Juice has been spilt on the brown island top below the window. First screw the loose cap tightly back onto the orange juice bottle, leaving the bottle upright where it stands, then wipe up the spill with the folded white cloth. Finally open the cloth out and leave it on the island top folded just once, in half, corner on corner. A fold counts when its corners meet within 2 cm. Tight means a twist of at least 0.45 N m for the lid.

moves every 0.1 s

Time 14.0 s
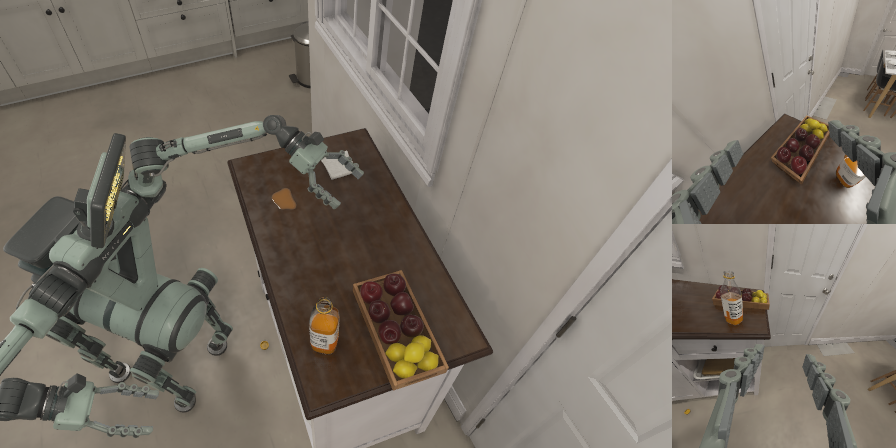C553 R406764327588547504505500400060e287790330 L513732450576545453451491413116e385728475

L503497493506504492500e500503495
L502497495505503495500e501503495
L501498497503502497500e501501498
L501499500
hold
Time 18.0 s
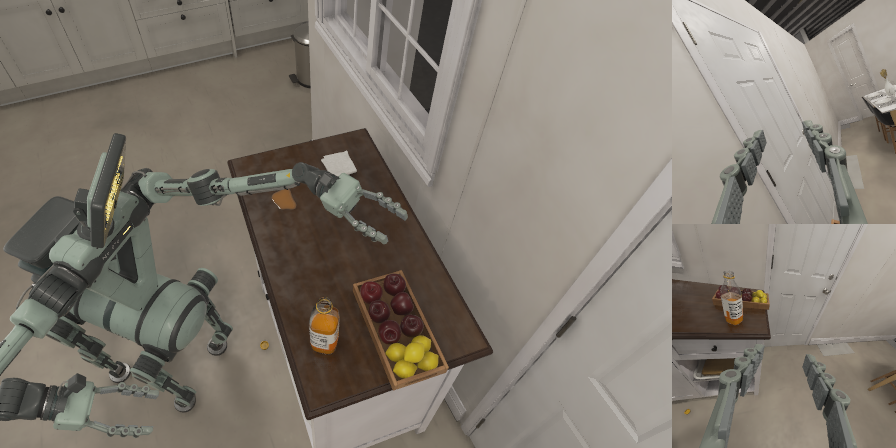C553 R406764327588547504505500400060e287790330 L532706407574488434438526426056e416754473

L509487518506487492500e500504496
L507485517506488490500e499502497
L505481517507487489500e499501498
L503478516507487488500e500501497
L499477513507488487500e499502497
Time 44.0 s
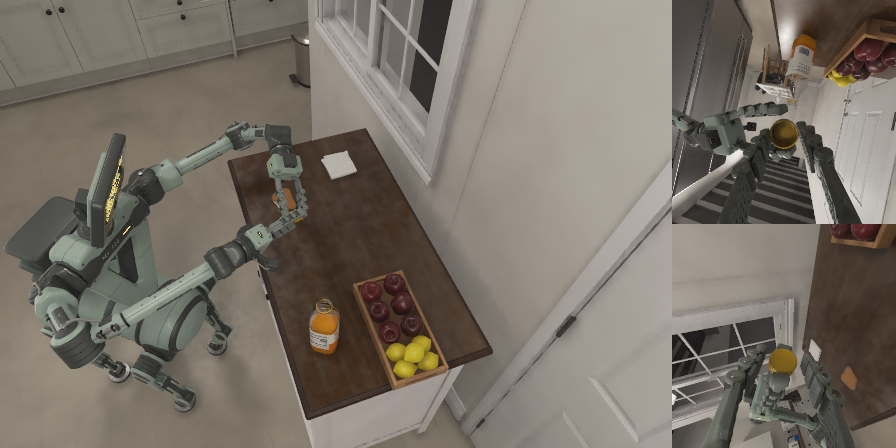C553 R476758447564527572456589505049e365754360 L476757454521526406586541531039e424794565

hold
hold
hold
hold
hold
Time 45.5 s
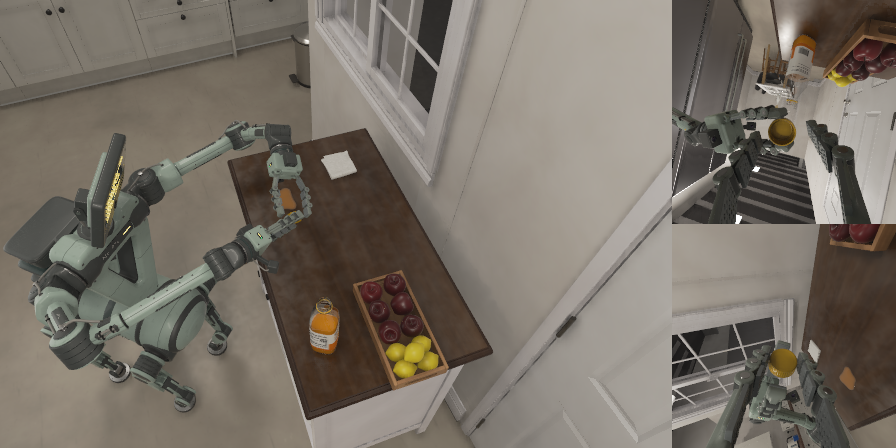C553 R476758444564528572456590504039e364754359 L476756456521526406586541531067e423794566

R491494472494497495500 L494494522500500500503
R492491471487495490500 L494493524
R496491473480493486500 L498501513501499499506
R499492474477492484500 L504514494502497496500
R502495473477492483500 L508523479502496495506
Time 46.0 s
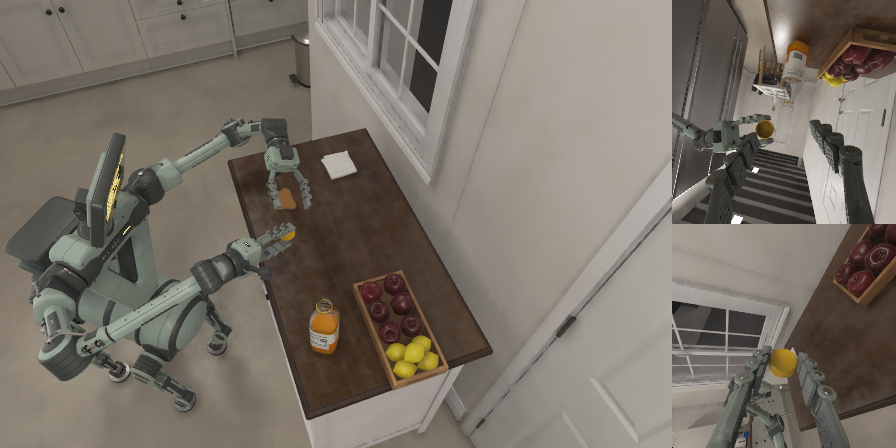C553 R473753429563536569479593471039e360756354 L475758460525527407586537534077e419795571

R504496473477491483500 L509525475502496494500e502502498
R506497474477491483500 L508525475503495494505
R508499475477492483500 L507524476503495494500
R510502474477492483500 L507524475502495494506
R513504474476492483500 L507523474502495494500
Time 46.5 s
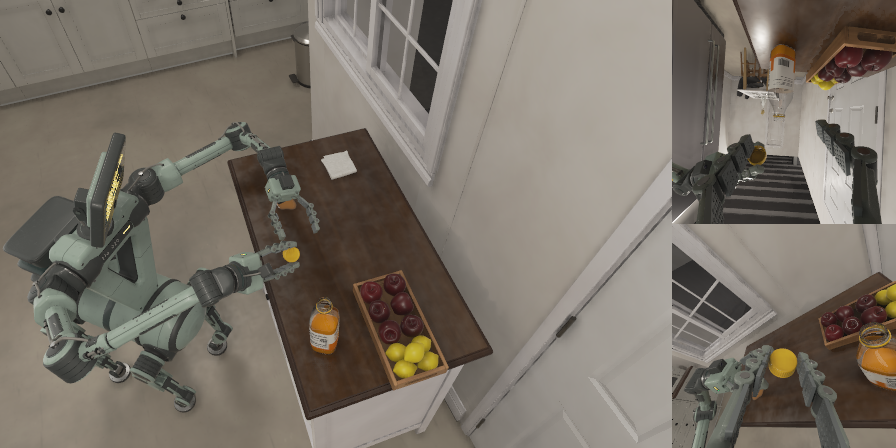C553 R477753414565545561515572432039e361758353 L480772446537527411586525544091e422796567

R516506475477492483500 L505522473503495495506
R518507475477492483500 L505522473503496495500
R521510474477492482500 L505522474502496494506
R523511475477492482500 L505522473502495494500
R524513476476492483500e510508506 L504521472502495495506
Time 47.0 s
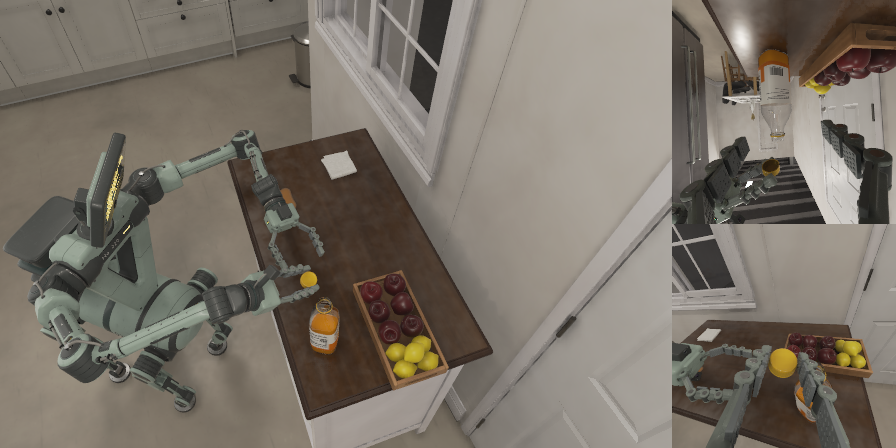C553 R488758400571548551544526414039e367762355 L482784431547527416584514552103e428798559

R526514475476492483500e511508507 L504521472502495495500e512503479
R521512481482494486500 L503520472502495494505
R510506491492497493500 L502518471503496494500
L502519471503496495506
L502519471502495495500
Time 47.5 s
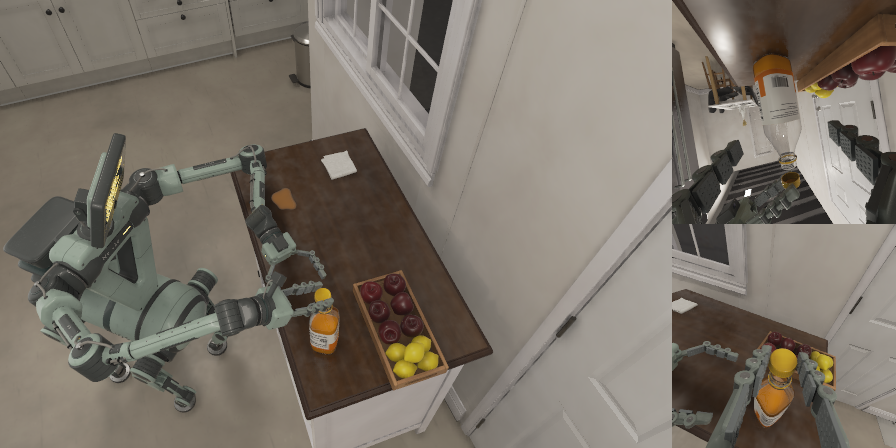C553 R495762394575547547553500415039e370766357 L484795415557525422581503559116e435802546

L501515478501496496500
L501507490
hold
hold
hold
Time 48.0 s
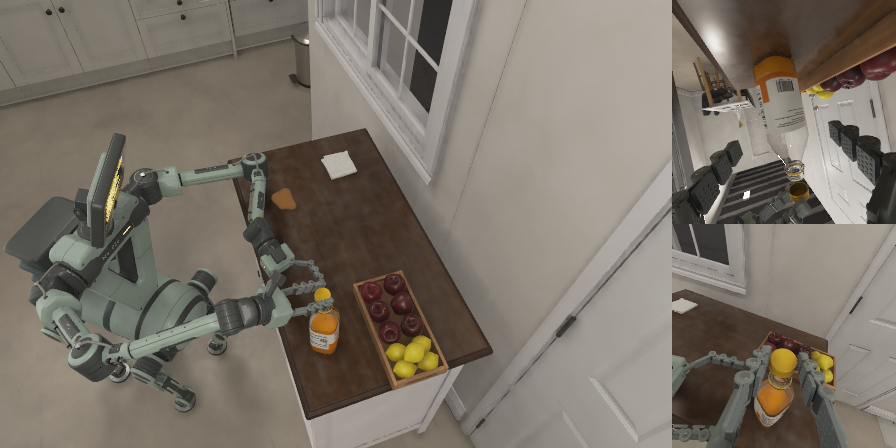C553 R494762394575547547553500415039e370766357 L484798411559524423579501561116e437805539

L507503491
L513506482500500500496
L516508479
L516507480500500499493e505501479
L515506482e504499482
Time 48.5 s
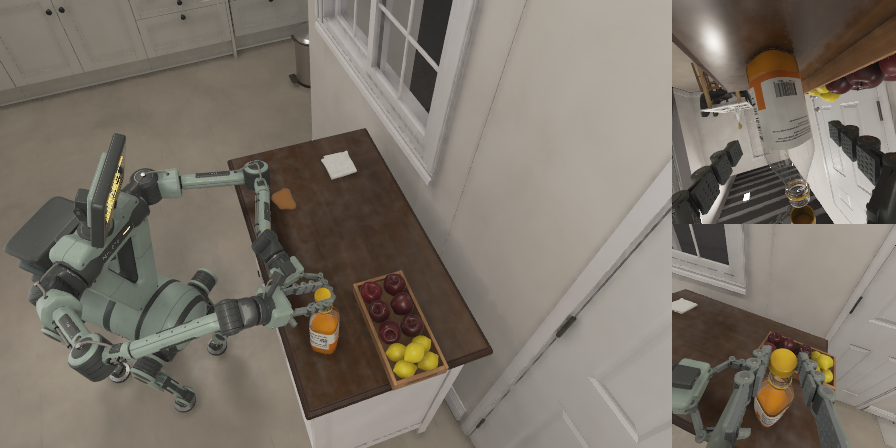C553 R494762394575547547553500415039e370766357 L491801401559524423579500561116e439806531

L513505483500500500490
L513506483
L512506485
L507504491
L502501497
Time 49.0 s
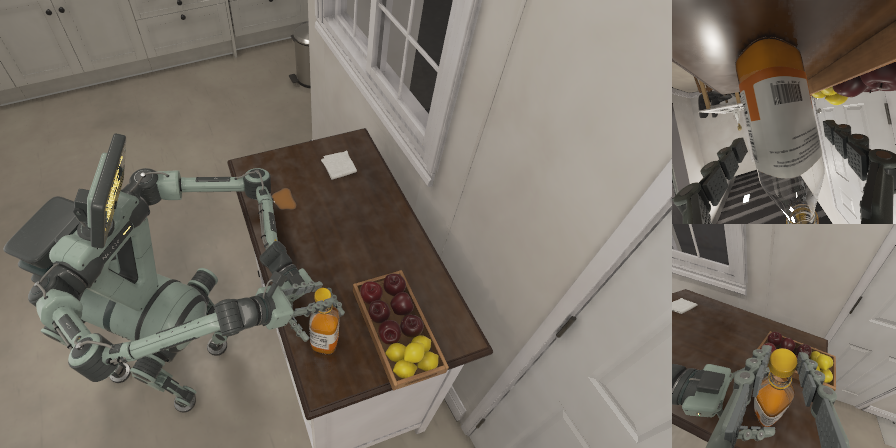C553 R495762394575547547553500415039e370766357 L497804394559525423579500561106e441806522

hold
L500500501500500500460
L500500501500500500460
L500500500500500500460
L500500500500500500468
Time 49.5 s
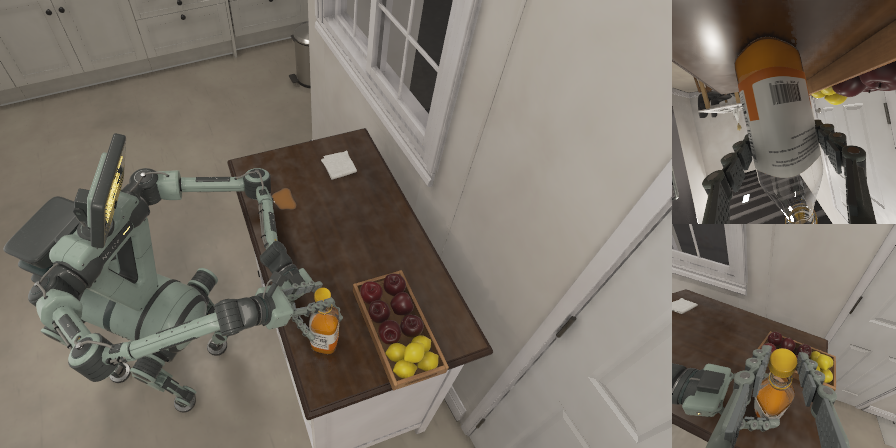C553 R494762394575547547553500415039e370766357 L497804394559524423579500561079e441806522

hold
hold
hold
hold
hold
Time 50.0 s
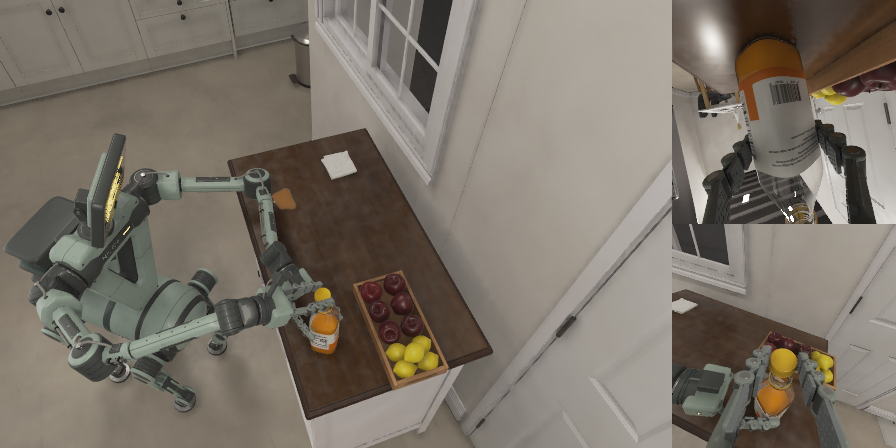C553 R494762394575547547553500415039e370766357 L497804394559524423579500561079e441806522

hold
hold
R501504499500495500500
R502509498500490500500
R503512497500489500500
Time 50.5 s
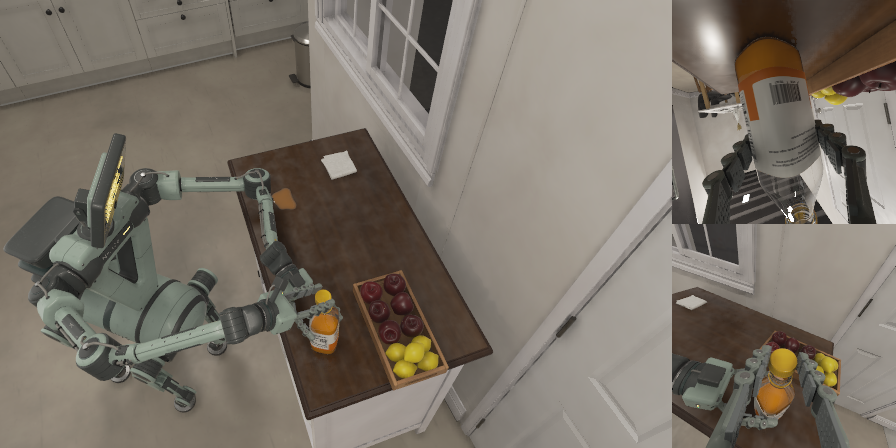C553 R495765393570547554561500421039e373768358 L497804394559524423579500561079e441806522

R503511497500490500500
R501509499500494500500
R500509500
R500508500
R500507500
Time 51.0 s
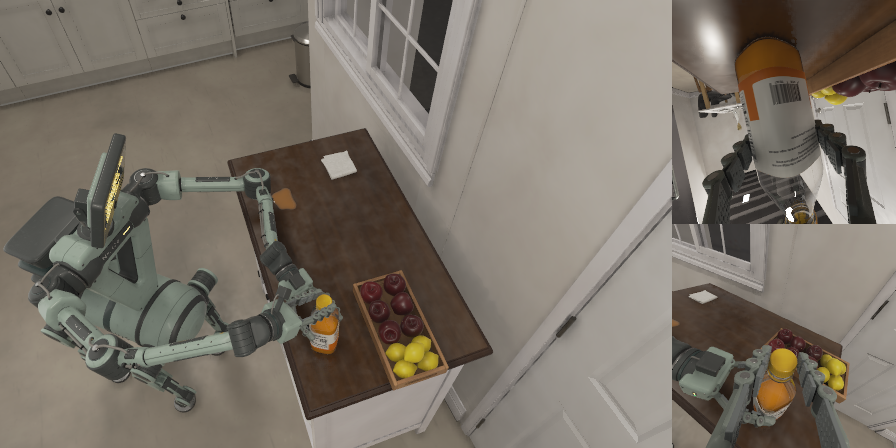C553 R496770393566547559566500425039e376772360 L497804394559524423579500561079e441806522

R500504499
hold
hold
hold
R500500500499511500500
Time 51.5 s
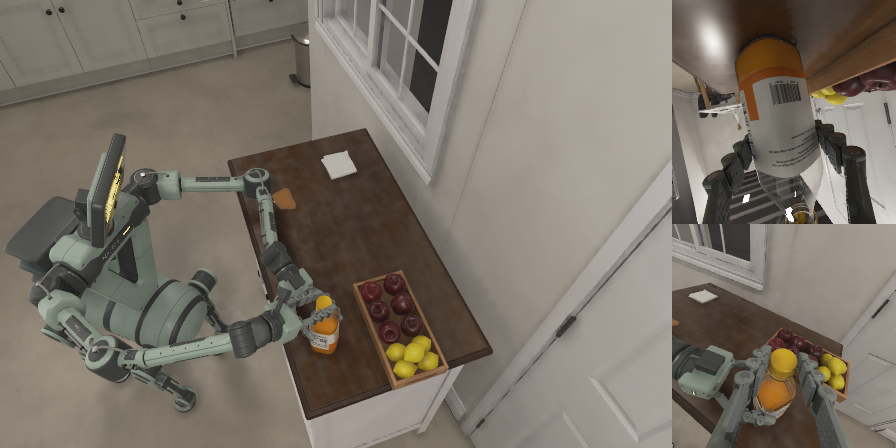C553 R496770393567547557565501424039e376773359 L497804394559524423579500561079e441806522

R500500501499523500500
R499500501500527500500
R499500502500526500500
R500501502500526500500e481455514
R500501503500526500500
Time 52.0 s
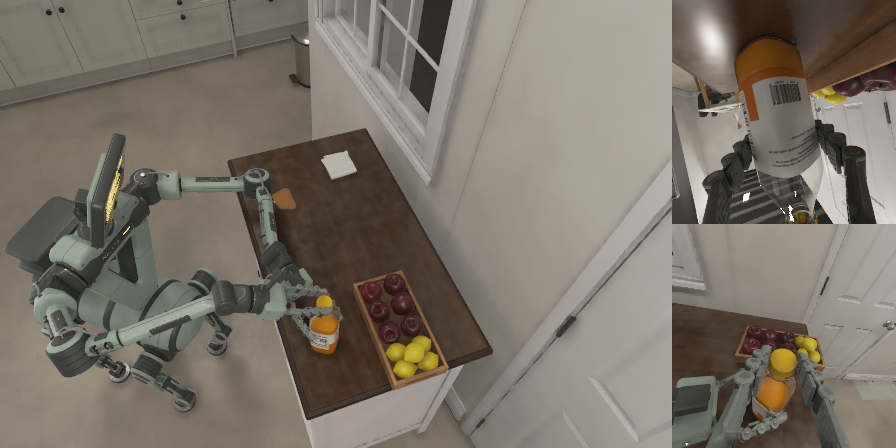C553 R495770394587547517519500402039e363756356 L497804394559524423579500561079e440807522

R500501503500526500500
R500502502500527501500
R501502501500527501500e508473544 L500500499
R501502501500527501500e515487539
R501502501500527500500
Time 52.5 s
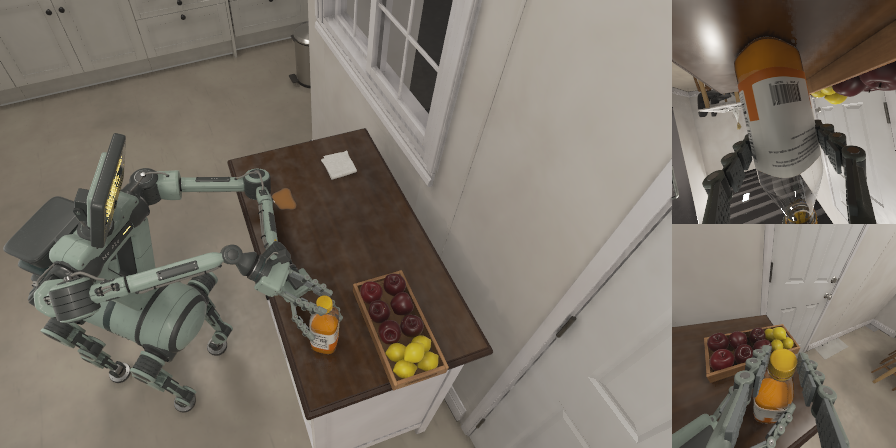C553 R495770395584547472468500405039e364738378 L497804394560524423579500561079e440807522

R502501501500527500500 L500500500501500500500
R502501501500527500500e528509541
R502501501500527500500
R502501500500527500500e533524544
R502501501499525500500e534532542 L500500500
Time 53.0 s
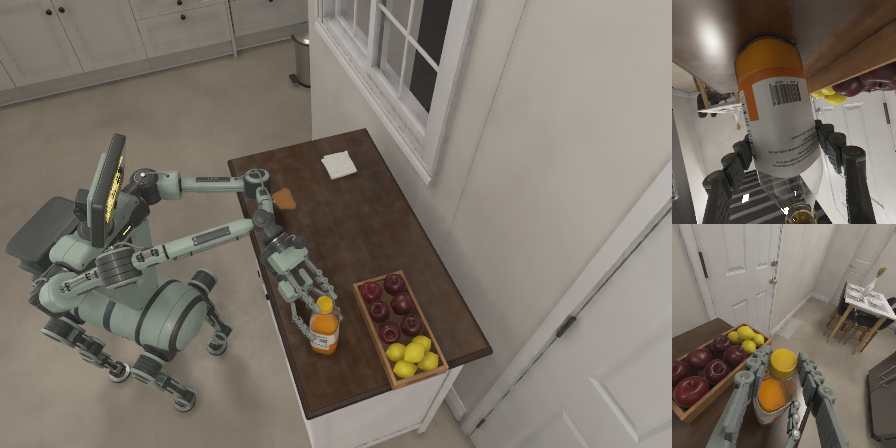C553 R496770395559547434425500434039e379744402 L497804394560524423579500562079e441807522

R501502501499515500500
hold
R500501499500500500500
hold
hold
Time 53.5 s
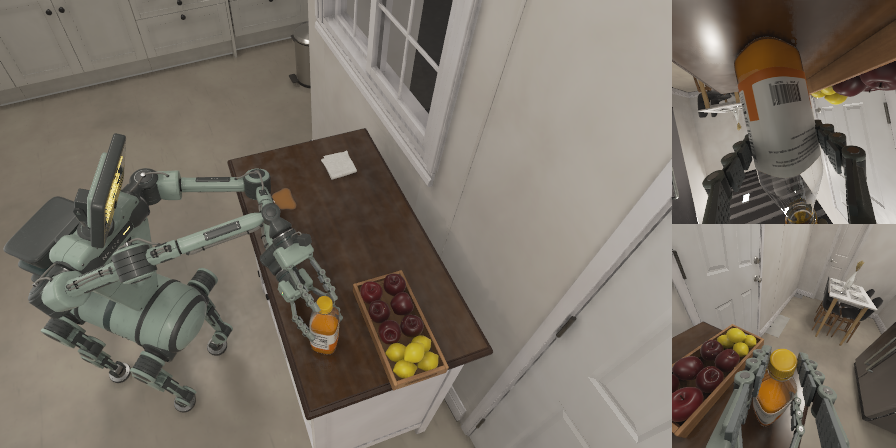C553 R496770396553547429420500440039e385750408 L497804394559524423579500561079e441807522

R500501500500500500515
R500501500500500500514
Re502503496
hold
L500500500
